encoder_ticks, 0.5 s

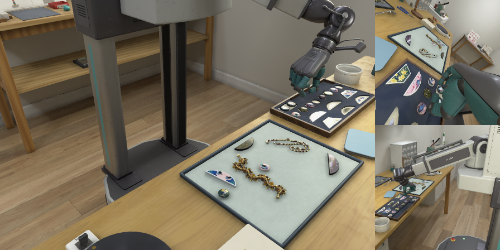R joints -26 69 62 -32 -91 127, 510 108 808, 0 -3 -100, -8 -100 3, 9, tips 17 28 104, 18 68 105, 7 36 86, -9 31 78, -18 32 70. Torso joints 697. Base. Camera 895 -716 1234, -62 57 -53, 67 74 0
1749,2836,62,1680,1012,3492,9,17,28,104,18,68,105,7,36,86,-9,31,78,-18,32,70,697,0,0,2048

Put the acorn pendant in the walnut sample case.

1932,2846,87,1767,903,3655,9,17,28,104,18,68,105,7,36,87,-9,31,78,-18,32,70,697,0,0,2048
